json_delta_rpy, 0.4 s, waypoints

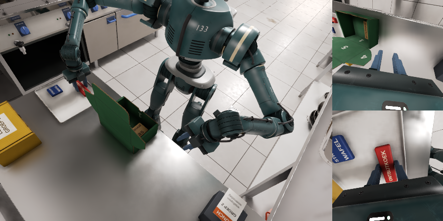R 430 -359 22, 0 1 -100, -99 15 0, 37. L 453 241 187, 12 -44 -89, 15 89 -42, 29. Base. Camera 803 318 806, -55 -27 -79, -58 80 13

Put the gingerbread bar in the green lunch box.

{"right": {"position": {"x": 0.1, "y": 0.5, "z": 11.0}, "rotation": {"roll": 0.0, "pitch": 0.0, "yaw": -0.2}, "grip": 0.31}, "base": {"forward": 0.0, "left": 0.2, "turn_left": 0.0}}
